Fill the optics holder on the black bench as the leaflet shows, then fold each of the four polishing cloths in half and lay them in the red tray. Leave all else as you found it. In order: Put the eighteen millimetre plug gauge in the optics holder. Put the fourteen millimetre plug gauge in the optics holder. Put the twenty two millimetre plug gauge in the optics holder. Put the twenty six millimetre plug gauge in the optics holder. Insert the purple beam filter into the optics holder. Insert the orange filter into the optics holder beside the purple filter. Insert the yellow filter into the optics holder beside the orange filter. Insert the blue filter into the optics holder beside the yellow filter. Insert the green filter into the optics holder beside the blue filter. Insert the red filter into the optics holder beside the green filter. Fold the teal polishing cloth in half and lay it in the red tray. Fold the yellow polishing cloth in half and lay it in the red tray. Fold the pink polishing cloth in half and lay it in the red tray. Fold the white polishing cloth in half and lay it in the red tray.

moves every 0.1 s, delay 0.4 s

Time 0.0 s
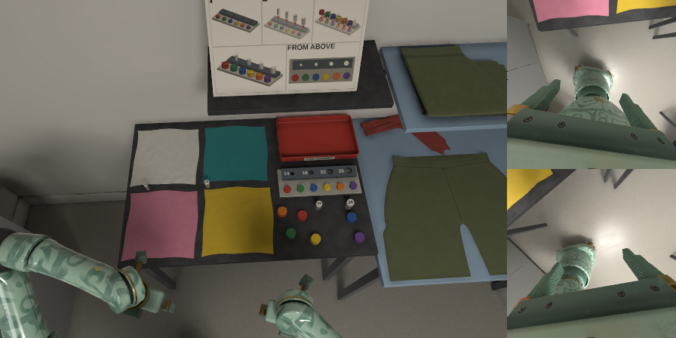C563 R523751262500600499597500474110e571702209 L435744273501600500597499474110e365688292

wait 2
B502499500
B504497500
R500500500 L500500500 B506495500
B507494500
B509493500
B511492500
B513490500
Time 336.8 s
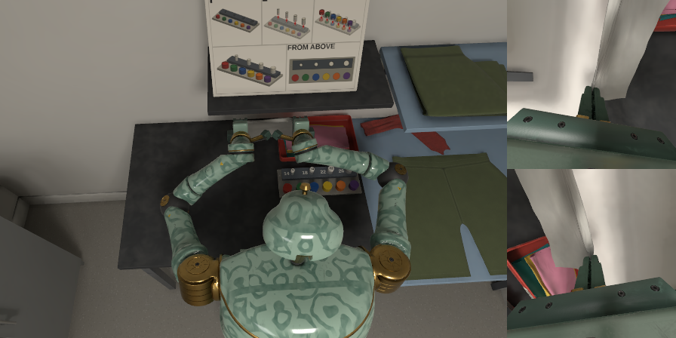C563 R540758427495550586498414550002e610746365 L491758425495550586503586450002e437768348

hold
hold
hold
hold
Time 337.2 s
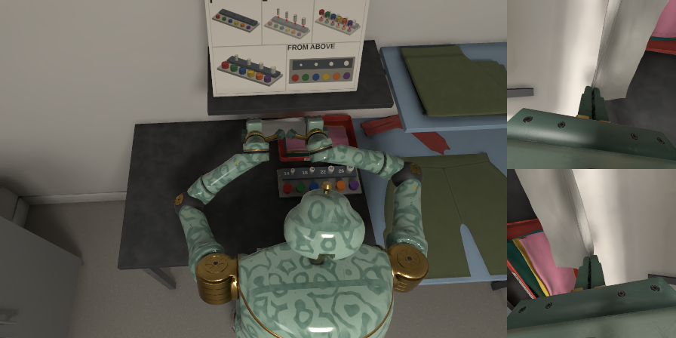C563 R550758427495550586498414550002e622746366 L501758426495550586503586450002e449768349

R504499501 L504499501
R508499503 L508499503
R515500506499500500500 L514499506
R519500508 L519500508499500500500
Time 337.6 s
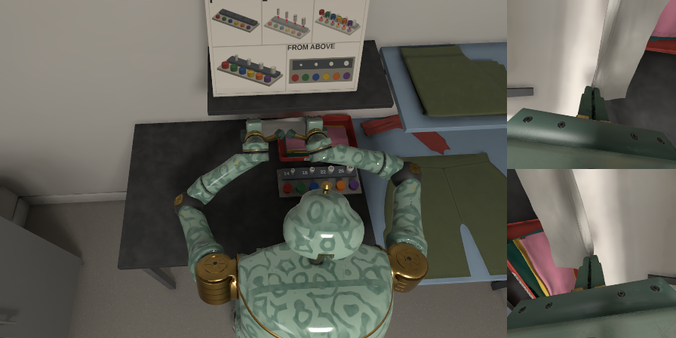C563 R549758427495550586497414550002e622746366 L500758426495550586503586450002e449768349

R522500509 L522500509
R523499510499500500500 L523500509499500500500
R523500510 L523499510
R523500510 L522499511
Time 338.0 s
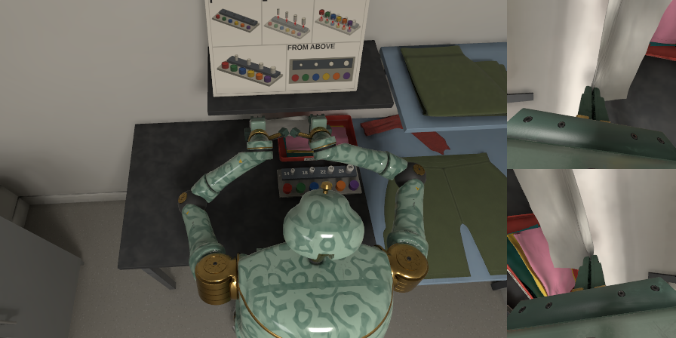C563 R553758429495551586497414551002e625746365 L504758427495550586503586450002e452767350

R522500511499500500500 L522500511499500500500
R523500511 L523500511
R524500511499500500500 L523501511499500500500
R525501511498500500500 L524500511499500500500
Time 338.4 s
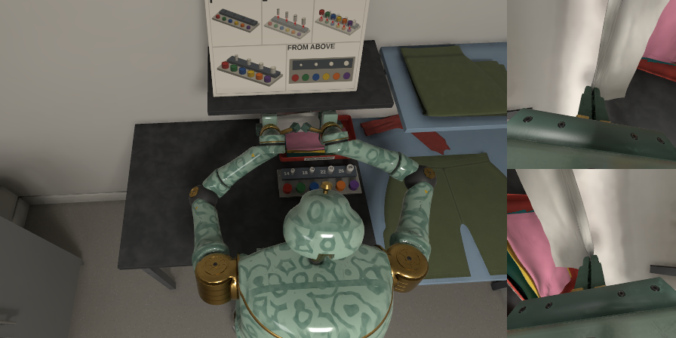C563 R563759434495552585497415552002e632745362 L514758432495552585503585448002e461765354

R526502512 L526501511498500500500
R527502513498501499500 L527501512498500500500
R526502513498501499500 L526502513498500500500
R523502513497500500500 L523503513498500500500
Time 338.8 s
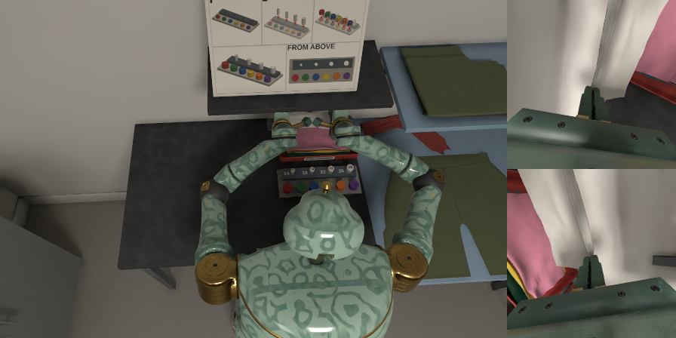C563 R573759439494554584497416553002e638745359 L524759438495553584503584447002e470762357

R518503512497500500500 L518504512497500499500
R512505512497500500500 L512505512497501499500
R505510510495500500500 L505509511495501499500
R501513509492500499500 L501513509492500500500
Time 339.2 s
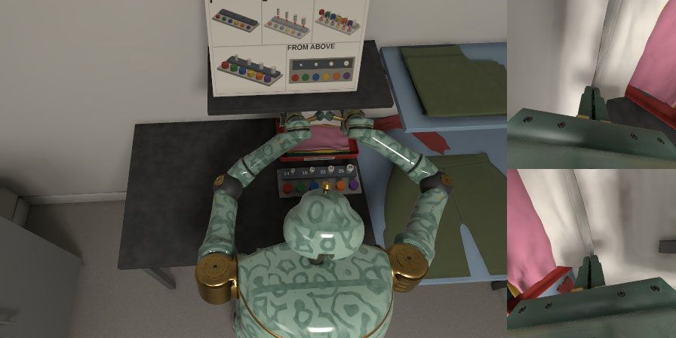C563 R583761445496556582497417556002e642744357 L534760443495556582503583444002e481757360

R500513506492500499500e492495506 L500513507492500500500
R500509504495500500500 L500509504495500500500
R500504501498500500500 L499505501
hold
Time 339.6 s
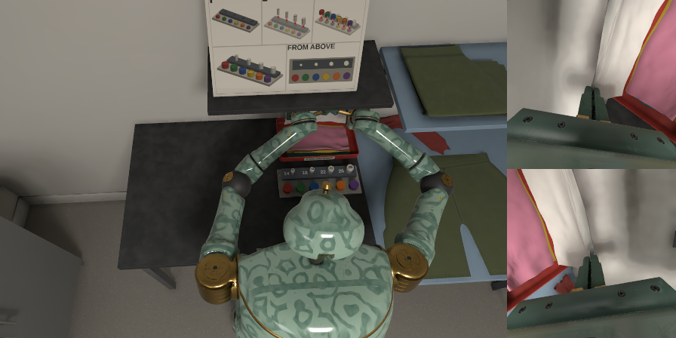C563 R588764450495562578497421562002e642744357 L539763448496562579504579438002e488752360

hold
hold
hold
hold
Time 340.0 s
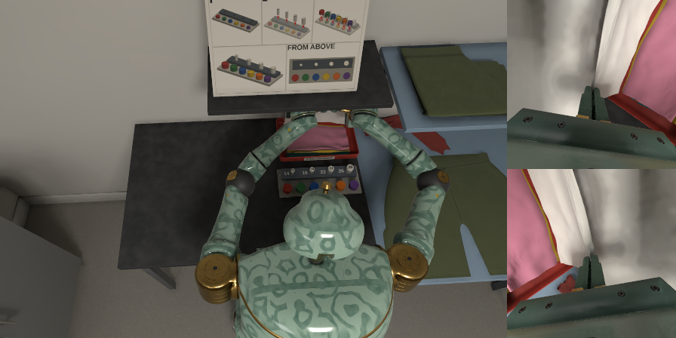C563 R588768451496567574496426567002e640743359 L539767450495567574504575433002e491750361

hold
hold
hold
hold
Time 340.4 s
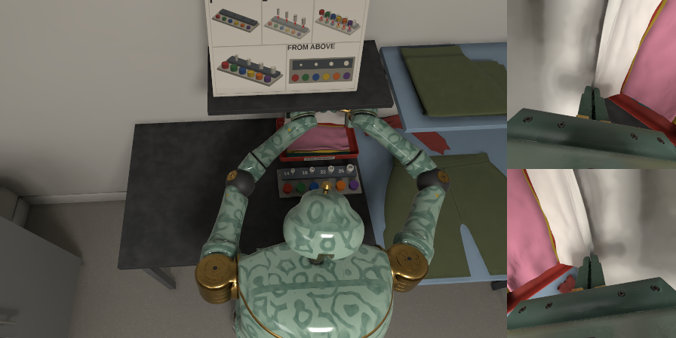C563 R588768451496567574496426567002e640743359 L539767450495567574504575434002e491750361

hold
hold
hold
hold
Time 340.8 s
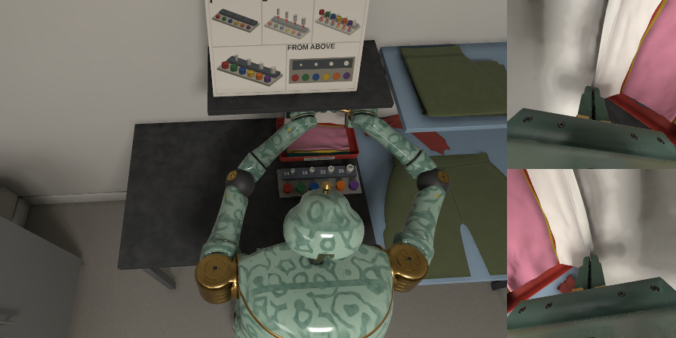C563 R588768451496567574496426567002e640743359 L539767450495567574504575434002e491750361

hold
R500502499499500500500 L500502499499500500500
R500505498497500500500 L499505498497500499500
R500509496496500499500 L499509495495500499500
R500511493495500499500 L499511493495500500500
R500513490495501500500 L500512490495500500500
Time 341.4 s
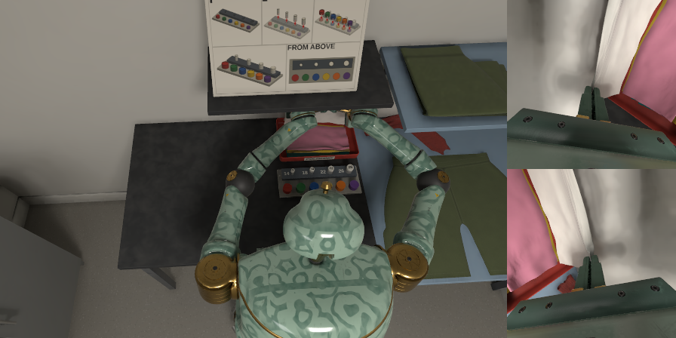C563 R588768451496567574496426567002e640743359 L539767450495567574504575434002e491750361

R501512488494501500500 L500512488495500500500
R501512487494500499500 L500512487494500500500
R500511487494500499500 L500511487494500500500e498504499
R501512486494500500500 L501510487494500500500
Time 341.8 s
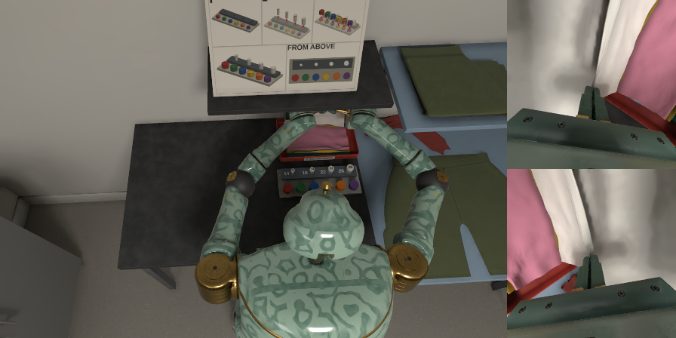C563 R588771450496571571496429571002e639743359 L538771448496571570504571429002e491751360

R501512486493500500500 L500511486493500499500
R501512486493500500500 L501512486493500499500
R500512486493500499500 L500512487493500500500
R501512486492500499500 L500512487492500500500
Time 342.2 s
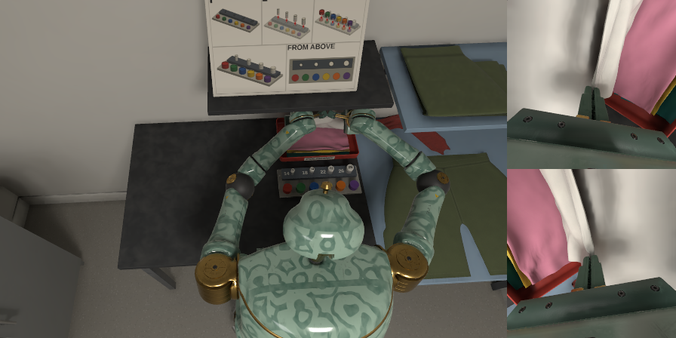C563 R588776445497576565496434575002e640744358 L539775444496576565504565424002e491754360

R501512487491500499500 L500512486491500500500
R501512487491500500500 L500512486491500500500
R501512486491500500500 L501511487491500500500
R501512485490500499500 L501512486490500499500
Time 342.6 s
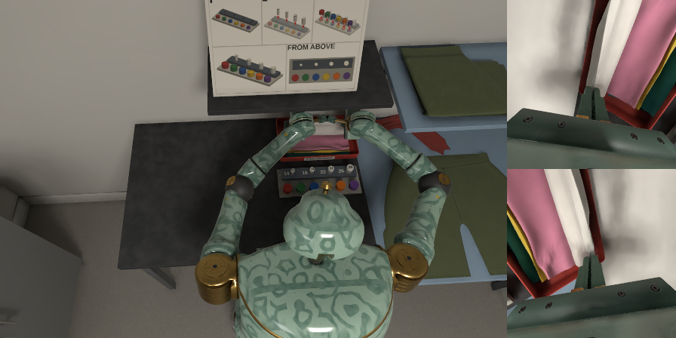C563 R588782439497582557495443582002e641745357 L539781438497582557505557418002e491757359

R501512485489500499500 L501512486490500499500
R500512486488500499500 L500512486489500500500
R501511486488500499500 L500511485488500500500
R501510486488500499500 L500510485488500500500
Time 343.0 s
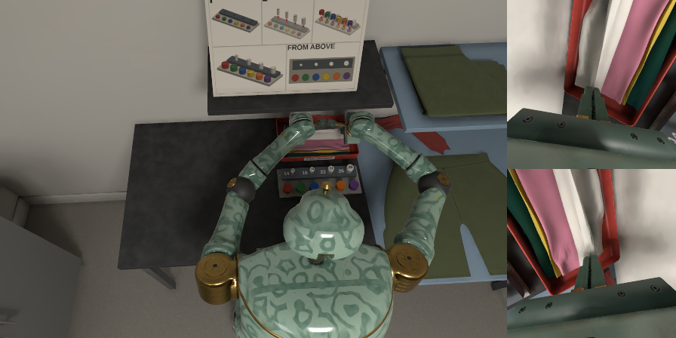C563 R588787434497589546495454588002e641745357 L539786433498589546505546411002e492758358

R501509487489501500500 L500509487488500499500
R500506490491500500500 L500506491491500500500
R501503493494500499500 L501503494494500500500
R501501496497500499500 L501501496
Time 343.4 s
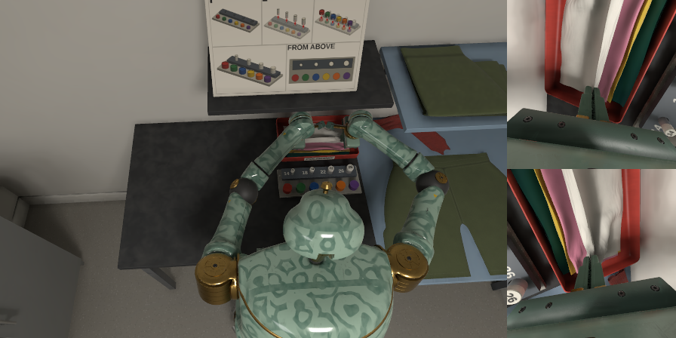C563 R589793428499595531494469595002e640745358 L540792427499595531505531405002e494759357

hold
L499500499
hold
R500499499500500500511 L499499499500500500510
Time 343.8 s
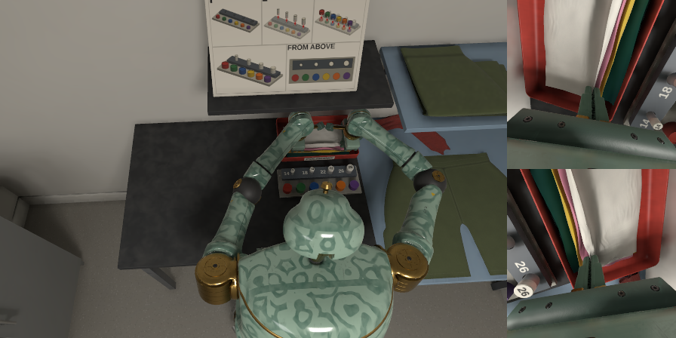C563 R589796424499598518494482598002e638745359 L540795423499598518505518402002e497757357

R500499498 L499498498
R499498497501500501500 L499498497501499500500
R499497495 L500498494
R500496492 L500496492
